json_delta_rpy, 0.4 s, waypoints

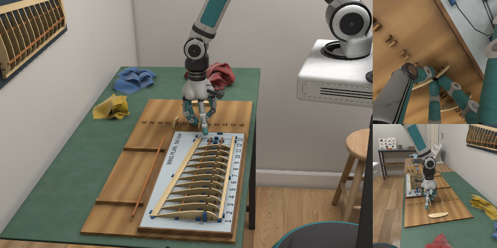R 493 135 31, -1 4 -100, 98 20 0, 11, tips 0 -13 146, 113 -37 129, 8 11 146, -9 11 147, -111 -36 131. Base. Camera -86 1622 840, 34 -82 -46, -93 -36 -5

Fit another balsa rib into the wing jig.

{"arm": {"position": {"x": 0.1, "y": 0.0, "z": 0.1}, "rotation": {"roll": -0.3, "pitch": 0.3, "yaw": 0.6}, "grip": 0.00, "thumb": {"thumb_x": 0.0, "thumb_y": 7.1, "thumb_z": 0.1}, "index": {"index_x": 0.1, "index_y": 0.8, "index_z": 0.2}, "middle": {"middle_x": -3.9, "middle_y": -5.8, "middle_z": 0.4}, "ring": {"ring_x": 5.8, "ring_y": -6.6, "ring_z": 0.7}, "little": {"little_x": -2.1, "little_y": -0.8, "little_z": -2.2}}, "base": {"forward": -0.7, "left": -0.1, "turn_left": 0.0}}
